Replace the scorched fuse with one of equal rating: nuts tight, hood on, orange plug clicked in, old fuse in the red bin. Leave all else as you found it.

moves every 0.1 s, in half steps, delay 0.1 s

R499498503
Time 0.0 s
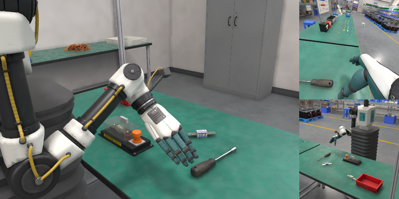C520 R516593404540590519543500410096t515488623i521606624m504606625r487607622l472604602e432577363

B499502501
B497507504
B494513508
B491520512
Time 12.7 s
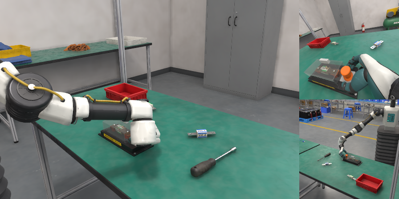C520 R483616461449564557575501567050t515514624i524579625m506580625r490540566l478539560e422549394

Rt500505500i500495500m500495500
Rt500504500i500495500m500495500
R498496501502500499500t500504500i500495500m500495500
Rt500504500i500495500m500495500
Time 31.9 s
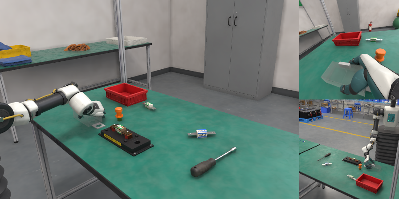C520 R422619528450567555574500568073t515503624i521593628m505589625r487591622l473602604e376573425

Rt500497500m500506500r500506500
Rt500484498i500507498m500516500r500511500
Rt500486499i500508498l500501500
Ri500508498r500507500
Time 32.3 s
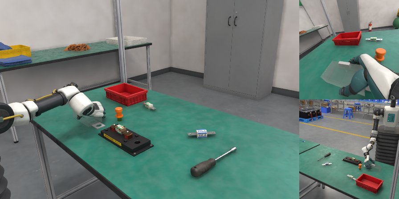C520 R421620528450567555574500568092t516493624i522599626m505601626r487600622l472604602e376573425

Rr500505500
Ri500502499m499500500l499501499
hold
Rl499502499
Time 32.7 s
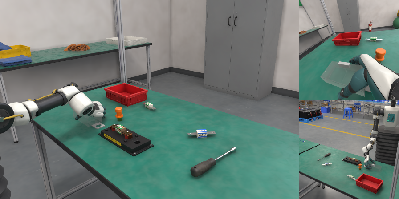C520 R421620528450567555574500568096t516488623i521602625m504606625r487607622l472603603e376573425

Ri500504499
hold
hold
hold
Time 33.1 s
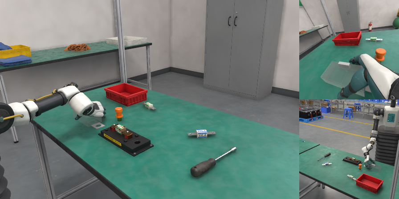C520 R421620528450567555574500568096t516488623i521604625m504606625r487607622l472605602e376573425

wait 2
R497492499
R499474498
R502452495
R507430491497500497500
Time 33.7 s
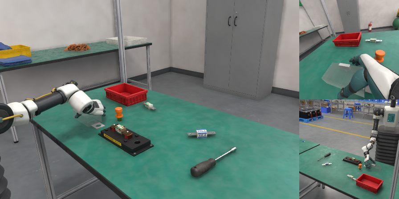C520 R422616528450567555574500567096t516488623i521605625m504606625r487607622l471605602e376574425

R510418487492500492500
R514422483485500485500
R522436475476500480500
R531456465473500477500
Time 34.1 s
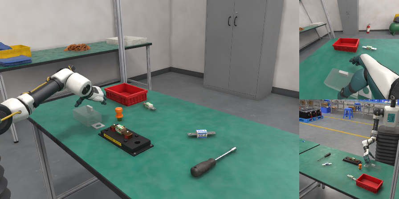C520 R425601524456575549574500567096t516488623i521605625m504606625r487607622l471605602e375574424

R538476458472498475500
R541488454474498474500
R543492453474500474500
R541494452472500475500
